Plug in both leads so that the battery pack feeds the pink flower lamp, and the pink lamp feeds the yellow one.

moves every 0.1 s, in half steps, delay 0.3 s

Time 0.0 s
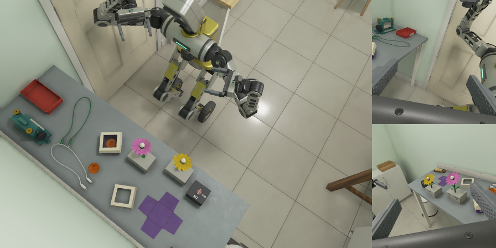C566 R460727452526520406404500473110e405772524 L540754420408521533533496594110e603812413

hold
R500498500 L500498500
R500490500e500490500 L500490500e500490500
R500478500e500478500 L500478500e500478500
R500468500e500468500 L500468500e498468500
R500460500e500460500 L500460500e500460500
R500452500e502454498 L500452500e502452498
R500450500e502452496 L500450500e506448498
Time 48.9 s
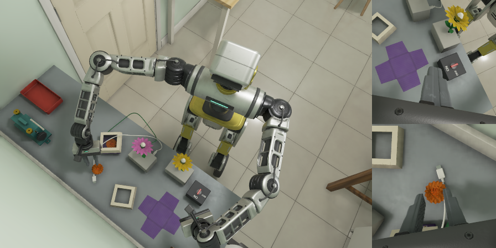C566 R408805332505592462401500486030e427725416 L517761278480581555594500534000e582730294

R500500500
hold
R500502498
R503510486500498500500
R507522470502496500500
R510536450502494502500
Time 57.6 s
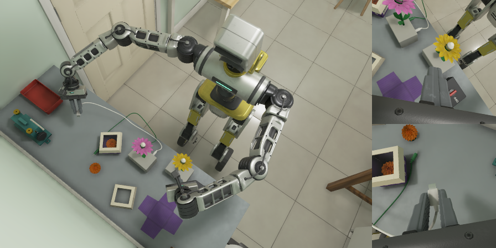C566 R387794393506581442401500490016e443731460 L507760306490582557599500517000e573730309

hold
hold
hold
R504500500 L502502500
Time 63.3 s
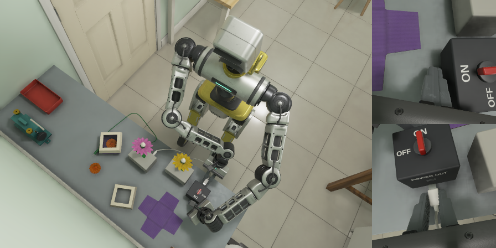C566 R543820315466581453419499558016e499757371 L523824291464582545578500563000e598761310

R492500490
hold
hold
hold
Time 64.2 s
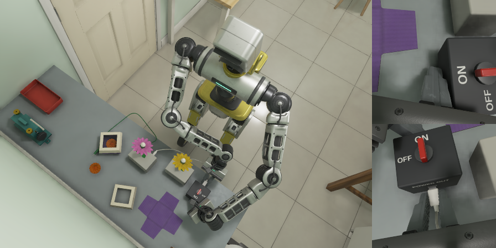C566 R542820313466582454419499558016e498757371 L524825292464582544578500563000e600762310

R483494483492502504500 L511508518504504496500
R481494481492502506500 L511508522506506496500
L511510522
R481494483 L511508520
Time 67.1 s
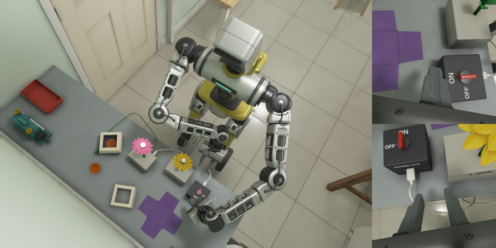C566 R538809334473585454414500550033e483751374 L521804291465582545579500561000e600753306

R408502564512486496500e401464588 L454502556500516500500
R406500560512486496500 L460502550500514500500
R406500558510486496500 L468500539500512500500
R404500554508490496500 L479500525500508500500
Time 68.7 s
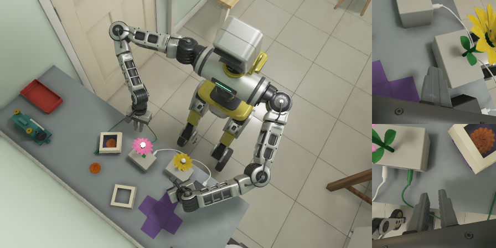C566 R456804375491594467406502533016e443727458 L504801311475582552590500543000e585753309

R396496458500506500500
R400500454500504500500
R402504448498504500500
R410512442498506500500
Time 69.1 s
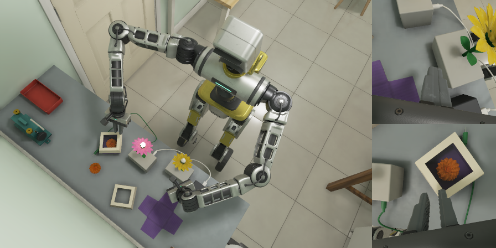C566 R433803370491594467407503536016e442725455 L504801311475582552590500543000e585753309

R417522433500506500500
R433526437500504500500
R454522452500504500500
R473514471
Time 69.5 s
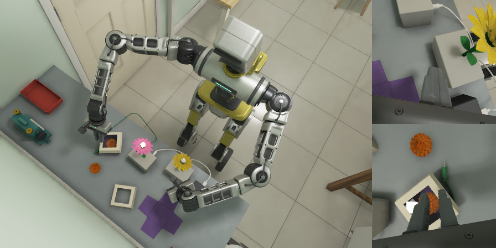C566 R412803359490594467408505540016e440726441 L504801311475582551590500543000e585753309

R488506488
hold
hold
hold
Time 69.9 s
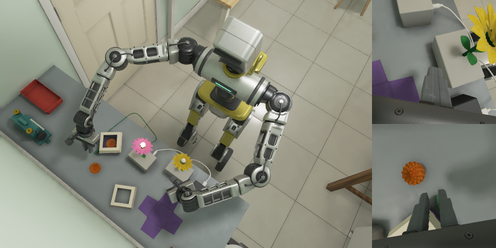C566 R401808349490594467409505542016e441731425 L504801311475582552590500543000e585753309

R500520500
R500542500
R500562500
R500568500
R502564500
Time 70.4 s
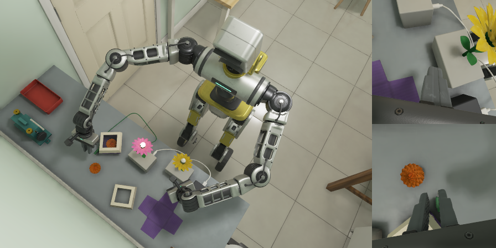C566 R401809348490594467409505542016e441732424 L504801311475582552590500543000e585753309

R500554500
R500538500
R500522500
hold
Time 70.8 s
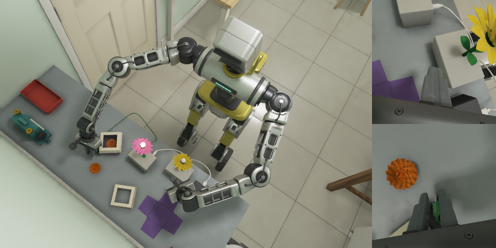C566 R401823348490594467409505542016e443740420 L504801311475582552590500543000e585753309

R500502500
R500500500500500500484
hold
hold
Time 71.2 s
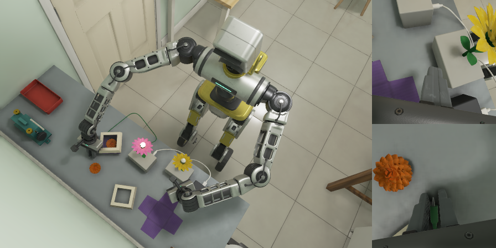C566 R401828348490594467409505542016e444743418 L504801311475582552590500543000e585753309

hold
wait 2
R486498509500508500500
R471496519500514502500
R459496528500520502500
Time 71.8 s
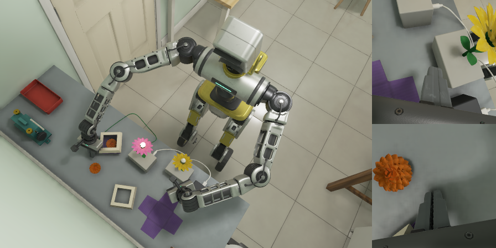C566 R401828348490594467409505542002e444743418 L504801311475582552590500543000e585753309

R455496532500524502500
R455496538500526502500
R458498542502528504500
R462498544500528504500e495484514
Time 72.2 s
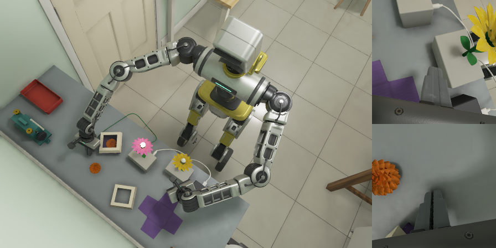C566 R396828352486594468414504550002e444743419 L504801311475582552590500543000e585753309

R466500543500528504500e495486514
R466500545500528504500
R468502543500528504500 L500500500
R468500539500526504500
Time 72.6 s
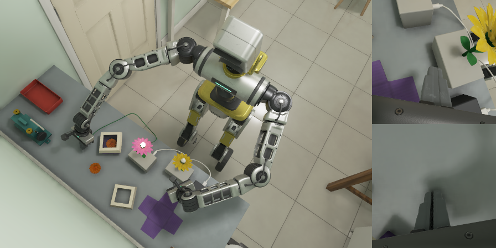C566 R387827360478593472425502567002e443742422 L504801311475582552590500543000e585753309

R471500535500522502500
R479502527500514502500
R485506521500506500531
R490506510
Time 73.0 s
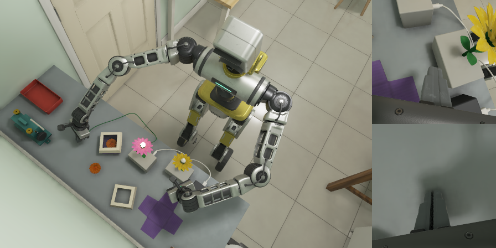C566 R380827370470593477440500580002e442741425 L504801311475582552590500543000e585753309

hold
hold
R502498500500500502500
R506494506498500506500
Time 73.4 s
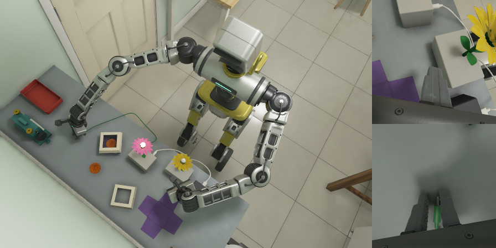C566 R376828374468593479446500584033e442742426 L504801311475582552590500543000e585753309

R512488512492500512500
R523480519489500518500
R531478521487500523500
R529482517487500519500e496476558
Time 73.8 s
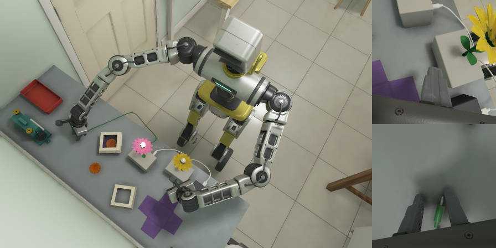C566 R377828374467592479446500584033e441740427 L504801311475582552590500543000e585753309

R522488509488500512500
R510492504
R504496500498500502500
hold
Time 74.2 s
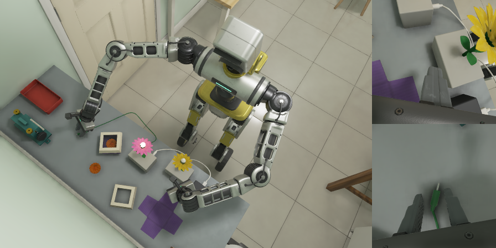C566 R382824378454584471446499584033e440732440 L504801311475582552590500543000e585753309

hold
R498502500500506500500
R498504500500514500500
R496506498500520500500e502516494
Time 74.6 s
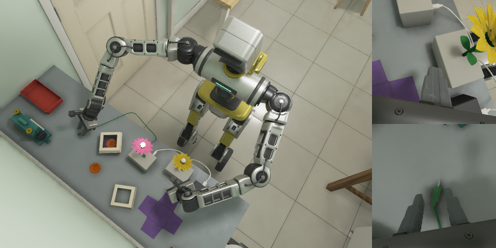C566 R383823379452582469446500584033e440732443 L504801311475582552590500543000e585753309

R496506498500526500500
R496508500500530500500
R496506498500530500500
R496508500502530500500
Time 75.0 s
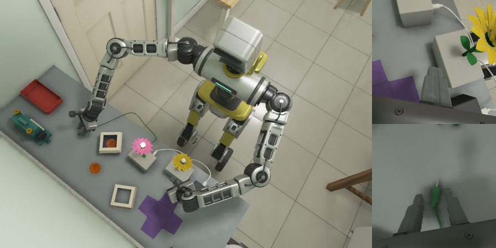C566 R383823378449582473453500588033e440734442 L504801311475582552590500543000e585753309

R496508500500530500500
R498510498500524500500
R498512500500516500500
R498512500500508500500
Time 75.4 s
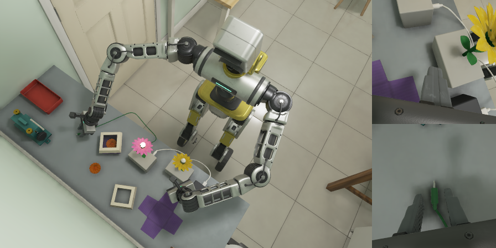C566 R382825379445582485474500597033e440736437 L504801311475582552590500543000e585753309

R498512500
hold
hold
hold
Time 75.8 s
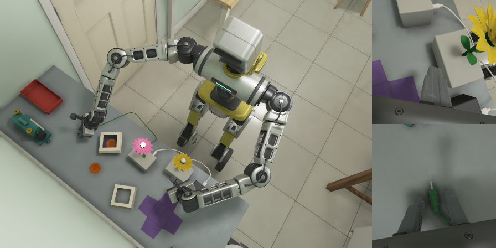C566 R382827379443582493487500599033e441739433 L504801311475582552590500543000e585753309

R498500500500500500467
hold
hold
hold
hold
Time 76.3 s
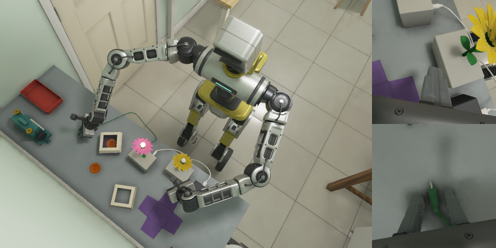C566 R381828378443582493487500599033e441739433 L504801311475582552590500543000e585753309

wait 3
R502478502
R504454508500498500500
R517436513502492498500
R533430519504486498500
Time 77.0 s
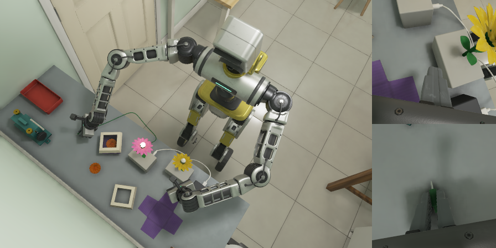C566 R381828378443582493487500599010e441739433 L504801311475582552590500543000e585753309

R555440522504476496500
R573456523506468494500
R583464523506464492500
R585468519506464492500
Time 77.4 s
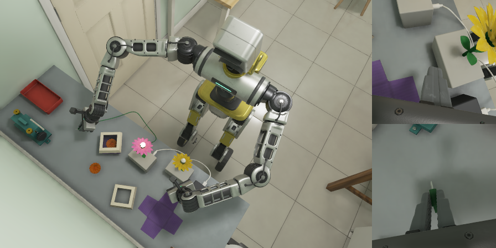C566 R387814381445583490479499598010e440733443 L504801311475582552590500543000e585753309

R587476515508464492500
R588482508508464492500
R592488500506464492500
R594496494506464492500
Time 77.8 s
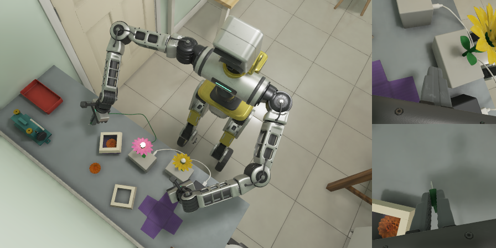C566 R404807386453586480455496589010e443729459 L504801311475582552590500543000e585753309

R594504490508464492500
R596506488508464492500
R596506486506464492500e496496492
R597506484506464492500e491496484
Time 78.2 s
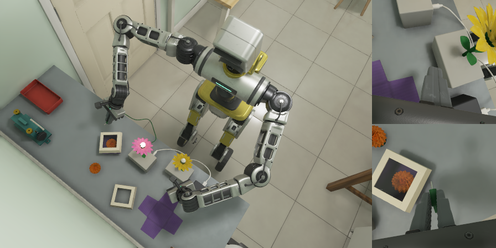C566 R424804386464589473433496574010e446728467 L504801311475582552590500543000e585753309

R599508482506464492500e487496475
R603510482506464492500e487498465
R605508480504468494500
R607508478504472496500
